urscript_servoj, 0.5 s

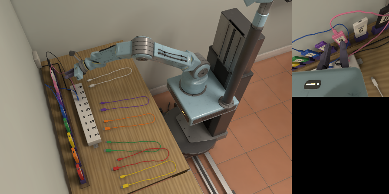R joints -5 49 -41 98 -22 -52 -103, 740 -220 157, 93 -12 -34, -20 -96 -19, 24. Torso joints 456. Base. Camera 727 872 1303, -23 -55 -80, -93 38 0
servoj([-0.0822, 0.8512, -0.7074, 1.7079, -0.3848, -0.9033, -1.8032])
rq_move(171)
set_torso([0.456])
set_base([0.000, 0.000, 0.0000])

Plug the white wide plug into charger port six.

servoj([-0.1152, 0.6573, -0.6063, 1.9002, -0.1653, -0.5580, -1.4875])
